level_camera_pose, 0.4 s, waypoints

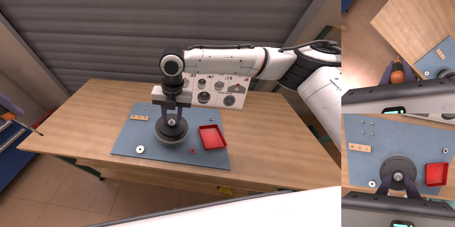R 5 391 292, 0 100 0, 99 0 -13, 43. L -445 238 201, 0 100 0, 67 0 74, 29. Base. Head -8 49. Camera 510, 0 75 66, 100 0 0
R501598323500600500599500487043 L389560300500600500567500574029 B500500500 E500500

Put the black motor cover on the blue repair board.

R501586323500600500599500487033 L389560300500600500567500574000 E501500
